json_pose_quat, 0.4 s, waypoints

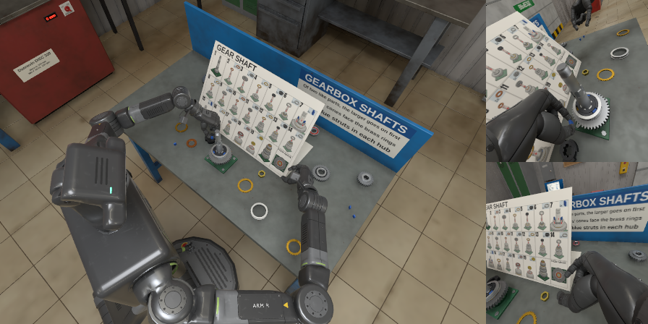R 552 -21 954, -19 69 -70, 96 27 0, 18, tips 15 24 124, 15 70 125, 6 44 74, -10 40 66, -22 39 59. L 426 332 898, -9 -12 -99, -80 59 0, 1, tips 15 -34 125, 16 -57 126, 6 -44 66, -10 -41 59, -21 -41 54. Base. Camera 124 -353 1924, 28 42 -86, 82 -57 -1
{"right": {"position": [0.552, -0.021, 0.954], "rotation": [0.311, -0.558, -0.733, -0.235], "gripper": 0.018, "thumb": [0.015, 0.024, 0.124], "index": [0.015, 0.070, 0.125], "middle": [0.006, 0.044, 0.074], "ring": [-0.010, 0.040, 0.066], "little": [-0.022, 0.039, 0.059]}, "left": {"position": [0.426, 0.332, 0.898], "rotation": [0.066, 0.449, -0.890, 0.031], "gripper": 0.001, "thumb": [0.015, -0.034, 0.125], "index": [0.016, -0.057, 0.126], "middle": [0.006, -0.044, 0.066], "ring": [-0.010, -0.041, 0.059], "little": [-0.021, -0.041, 0.054]}, "base": [0.000, 0.000, 0.000]}

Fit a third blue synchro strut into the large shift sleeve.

{"right": {"rotation": [0.311, -0.558, -0.733, -0.236], "index": [0.015, 0.069, 0.125], "ring": [-0.010, 0.041, 0.066], "little": [-0.021, 0.040, 0.059]}, "left": {"position": [0.447, 0.294, 0.895], "rotation": [0.064, 0.385, -0.920, 0.030], "gripper": 0.000, "thumb": [0.017, -0.042, 0.123], "index": [0.017, -0.049, 0.123], "ring": [-0.010, -0.042, 0.059]}}
